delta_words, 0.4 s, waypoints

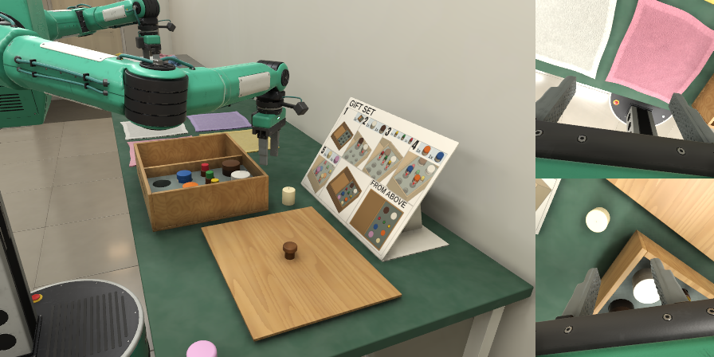R 9 394 986, 0 100 0, -40 0 -92, 60. L -419 265 1502, 0 100 0, 52 0 -85, 110. Base. Camera 544, 1 42 91, 100 -1 0

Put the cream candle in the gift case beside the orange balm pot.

R right 54 down 34 away 14 tipaway 0 L right 0 tipaway 0 B500500500
